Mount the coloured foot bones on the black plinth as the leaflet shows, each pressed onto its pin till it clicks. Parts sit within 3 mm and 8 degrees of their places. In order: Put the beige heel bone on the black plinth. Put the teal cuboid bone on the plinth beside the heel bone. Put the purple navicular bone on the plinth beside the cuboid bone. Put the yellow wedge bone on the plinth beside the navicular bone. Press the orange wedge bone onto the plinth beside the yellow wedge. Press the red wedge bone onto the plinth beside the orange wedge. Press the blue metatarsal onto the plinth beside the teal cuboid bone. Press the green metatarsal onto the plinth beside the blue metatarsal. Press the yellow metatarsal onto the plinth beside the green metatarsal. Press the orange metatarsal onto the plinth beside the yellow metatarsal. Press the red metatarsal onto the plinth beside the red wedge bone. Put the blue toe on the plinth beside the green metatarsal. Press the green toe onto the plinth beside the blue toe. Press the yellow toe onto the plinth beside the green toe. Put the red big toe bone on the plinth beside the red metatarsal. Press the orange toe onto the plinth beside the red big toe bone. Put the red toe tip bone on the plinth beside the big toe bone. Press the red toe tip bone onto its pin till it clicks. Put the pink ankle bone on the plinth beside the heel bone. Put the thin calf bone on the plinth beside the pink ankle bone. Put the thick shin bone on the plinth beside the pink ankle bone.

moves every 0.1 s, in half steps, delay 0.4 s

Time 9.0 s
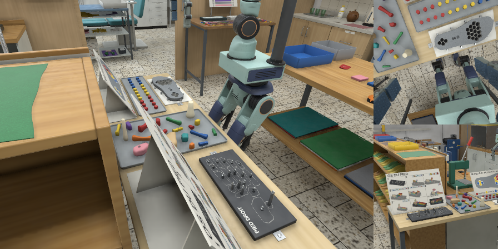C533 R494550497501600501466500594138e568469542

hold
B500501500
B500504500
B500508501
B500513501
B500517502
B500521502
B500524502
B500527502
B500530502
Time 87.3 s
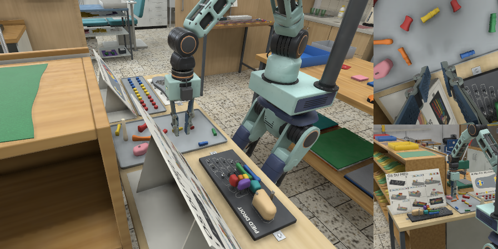C533 R494615411501600500596499528025e556490439

R399508544501510502500
R394510536499512503500
R392512525499510503500
R399516512501508502500
R412518500501506502500
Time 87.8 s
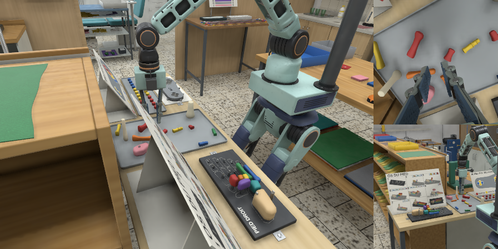C533 R469616428502600500598498519025e540499444

R436520493499504503500
R462520494
R484510496499502503500
hold
hold
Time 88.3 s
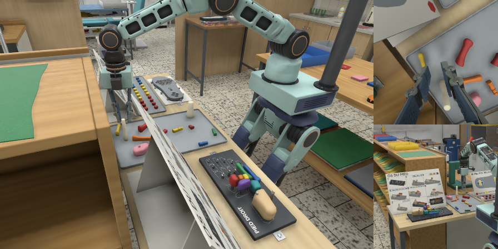C533 R441620434502600501599498510025e522522447

hold
R499514498
R501526497
R502528499
R500520500
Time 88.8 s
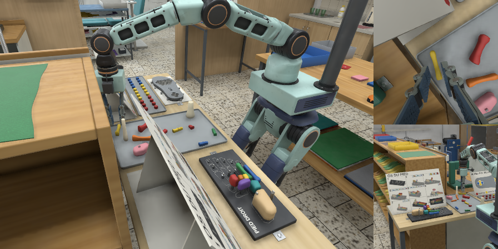C533 R436622433501600501600499509025e519529448

hold
R500504500
R500500500498500501483
hold
hold
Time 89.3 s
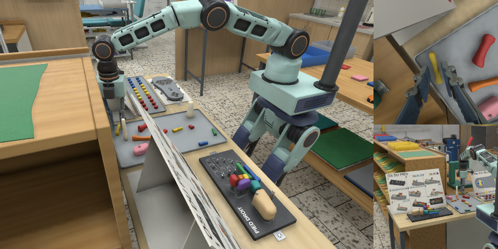C533 R437627433501600501600499509025e518531447

hold
hold
hold
hold
hold
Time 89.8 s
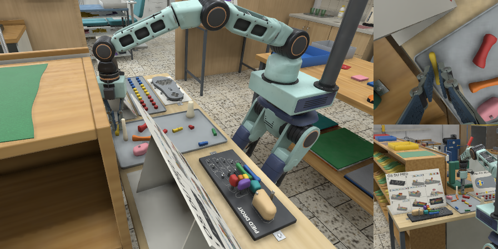C533 R436628433501600500600499509011e518530447

R504480502
R514458504
R547448505
R584452502
R606460488502496499500
R614470469502492499500
R613480451502488499500
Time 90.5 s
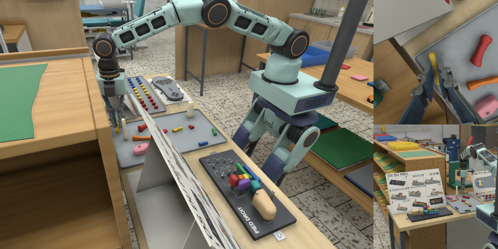C533 R438624433501600500600499509011e520527447

R609482440501486497500e568440486
R605484430501486497500e562452487
R600488429501486497500
R598492425501486497500
R599492423502486499500
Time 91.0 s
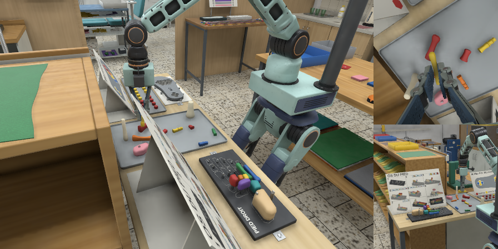C533 R464614428500600500599500514011e540500444

R599494423502488499500
R597496424499490498500
R596498426499490498500
R600498424499490498500
R600502424501490497500
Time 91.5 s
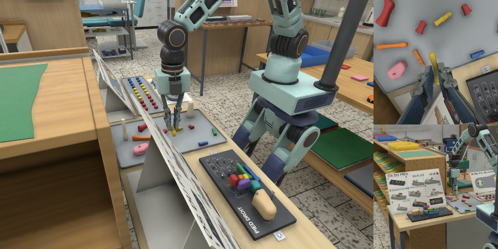C533 R492611408500600501596500527011e556490439

R599506427501490497500
R589510435500492500500
R578514446500494500500
R556518465
R535518477499498498500
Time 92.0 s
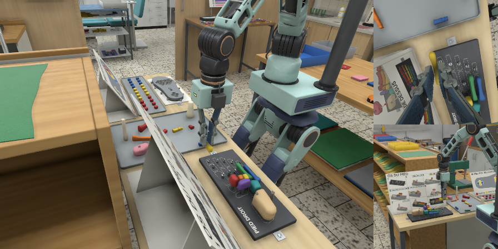C533 R518610388500600501593499537011e569486434

R514510492
R503504498
hold
hold
R500512500
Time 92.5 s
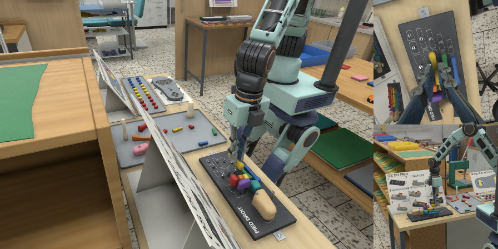C533 R536614375500600502591499541011e577487428

R501522502
R499524503
R498518501
R500516500
R502514499
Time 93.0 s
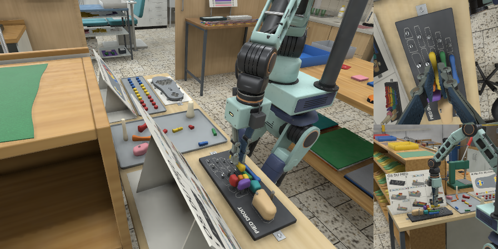C533 R537616375501600501591499541011e576488427

R499508498
hold
R500500500
hold
R500500500500500500505
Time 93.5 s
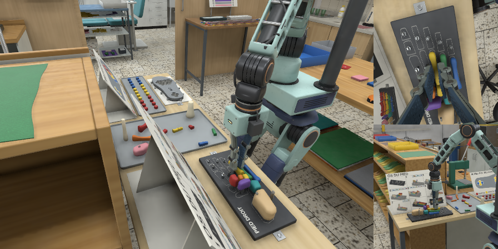C533 R537621375501600501591499541011e575490425

hold
hold
hold
R500498500
R500488500
R499480503
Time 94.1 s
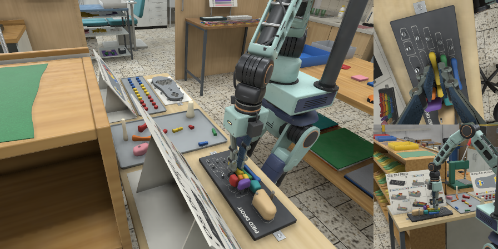C533 R537621375501600501591499541016e575490425

R495486512
R493500520
R493504516
hold
hold
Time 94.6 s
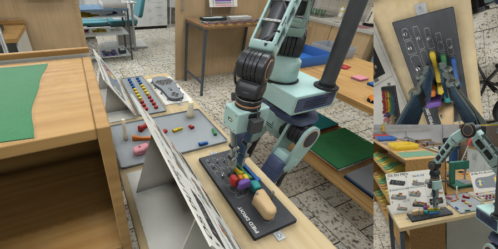C533 R537618375501600501591499541016e575489426

R500500500501502502484
hold
R500500500500500500500
hold
hold
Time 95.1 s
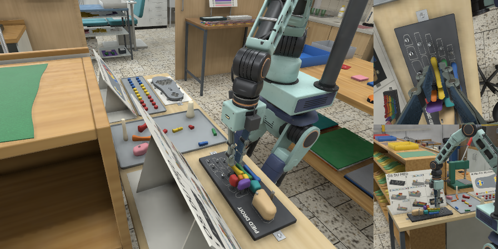C533 R536619378501600501591499541016e575488428

R500510500
R500520500
R500526500
R500526500
R500528500
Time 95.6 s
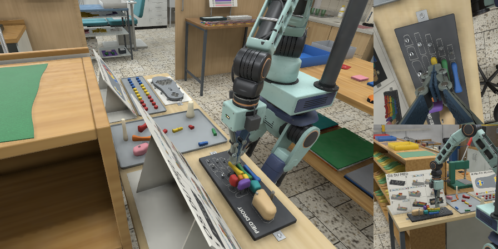C533 R536619378500600501591499541000e575488427

hold
hold
R498504501503500501500
R491486505503498501500
R459474526501486502500
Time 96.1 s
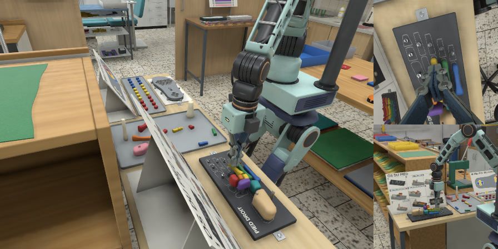C533 R536621378500600500591500541000e574489426

R427470546498474501526
R408480560498462501500
R407492563498456504500
R408496564498450504500
R410496563498444504500
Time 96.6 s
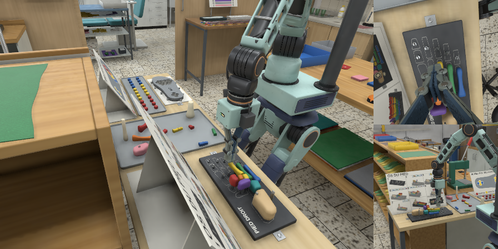C533 R530618382499600501588500547000e573488429

R407500563498440504500
R409502559495442503500
R405506559495442503500
R402506554495446503500
R398508552497450502500
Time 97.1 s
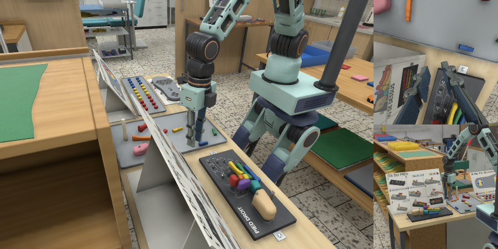C533 R505615399498600497558503582026e560487440

R397510550496456500500
R407516542496464500500
R416518534498472501500
R441520522499484503500
R464520514499492503500
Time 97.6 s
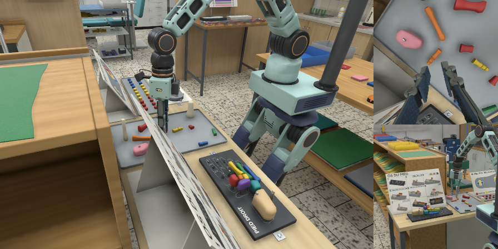C533 R478617414500600492511508599026e543493451

R485512506
hold
hold
hold
R501512497
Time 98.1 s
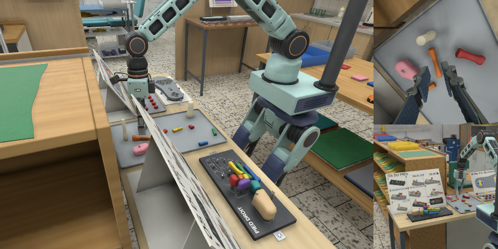C533 R462622421502599490492510599026e529505457

R501526495
R501528495
R501520497
R499510498
hold
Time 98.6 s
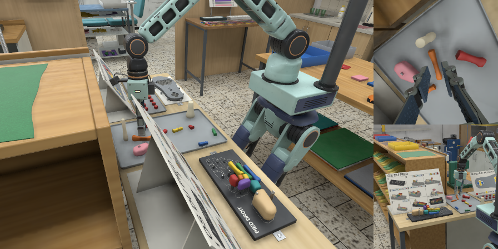C533 R462624420501599490492510599026e529506457

R500500500
R501500502500500500482
R500500500
hold
hold
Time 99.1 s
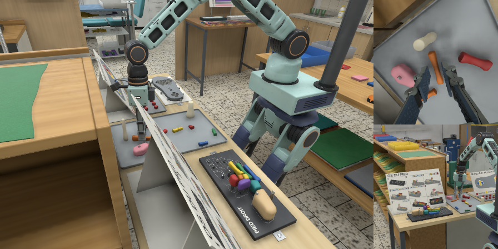C533 R462628420501599490492510599026e528508456

hold
hold
hold
hold
R509484499500496500500
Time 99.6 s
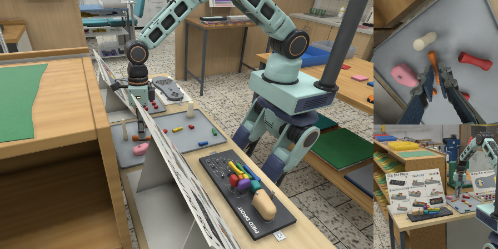C533 R462628420501599490492510599012e528508456

R524468498500490500500
R553460492500476500500e531456517
R579462485499460498500
R590466476501448497500
R594472467501440497500
R591478462502434499500
R588480456502432499500
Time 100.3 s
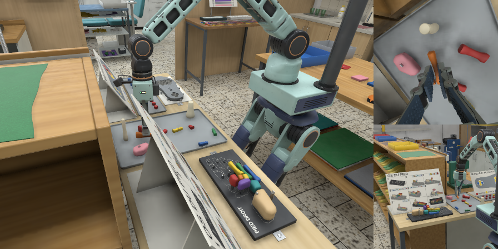C533 R468622419502599490483510598011e532502458

R582480450501432497500
R577482449499432498500
R572484445499430498500
R572486440499430498500
R569488435502432499500
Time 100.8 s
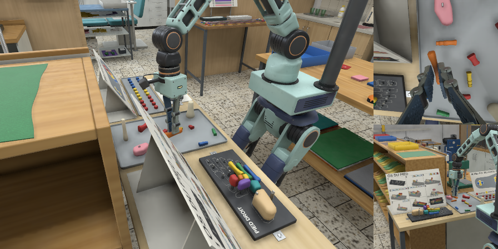C533 R492615410507600493433510574011e542492459

R568490433500432500500
R566494430500436500500
R566498430499438498500
R562504432499444498500
R557510442499456498500
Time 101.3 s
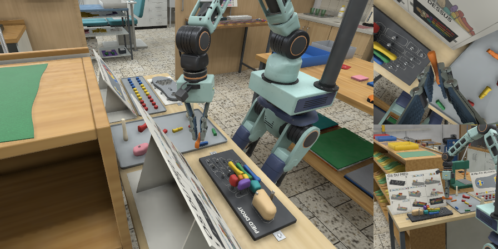C533 R512610394511599499402511517011e546490454

R541514458498470501500
R524518477498484501500
R510512490
R501504497499498498500
R500500500
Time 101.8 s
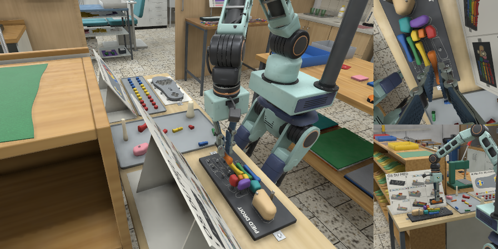C533 R529610376511599505407512464011e546494443

R500500500500500500500
R500502500
R500514500
R500526500501498502500
R500528500
